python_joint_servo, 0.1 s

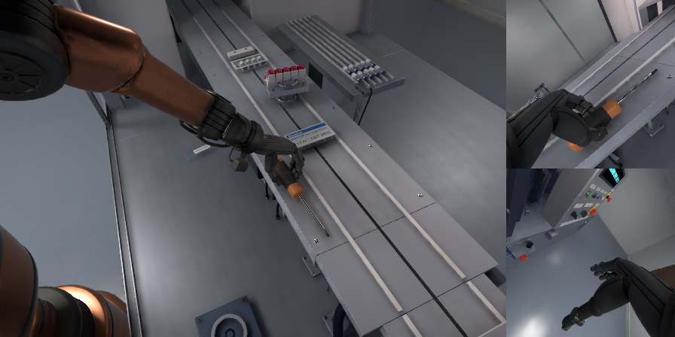R joints -23 38 5 110 -87 34 98, 502 21 1164, 0 0 -100, 100 0 0, 81, tips 13 -10 103, 18 89 104, 3 90 105, -11 90 102. L joints 71 51 -33 85 127 33 -101, 75 777 976, 26 7 -96, -2 -100 -8, 26, tips 14 -19 104, 17 -58 105, 3 -58 105, -11 -56 102. Torso joints 303. Camera 434 595 1476, -63 19 -76, 38 92 -8
right.servo_j([-0.407, 0.670, 0.096, 1.927, -1.526, 0.601, 1.705])
right.gripper.move(0.081)
right.move_thumb(0.013, -0.010, 0.103)
right.move_index(0.018, 0.089, 0.104)
right.move_middle(0.003, 0.090, 0.105)
right.move_ring(-0.011, 0.090, 0.102)
left.servo_j([1.244, 0.887, -0.576, 1.479, 2.219, 0.580, -1.768])
left.gripper.move(0.026)
left.move_thumb(0.014, -0.019, 0.104)
left.move_index(0.017, -0.058, 0.105)
left.move_middle(0.003, -0.058, 0.105)
left.move_ring(-0.011, -0.056, 0.102)
torso.move(0.303)

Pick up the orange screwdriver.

right.servo_j([-0.407, 0.670, 0.095, 1.928, -1.527, 0.601, 1.705])
left.servo_j([1.234, 0.822, -0.582, 1.517, 2.161, 0.570, -1.734])
left.gripper.move(0.011)
left.move_thumb(0.014, -0.040, 0.098)
left.move_index(0.017, -0.046, 0.102)
left.move_middle(0.004, -0.052, 0.103)
left.move_ring(-0.010, -0.052, 0.101)
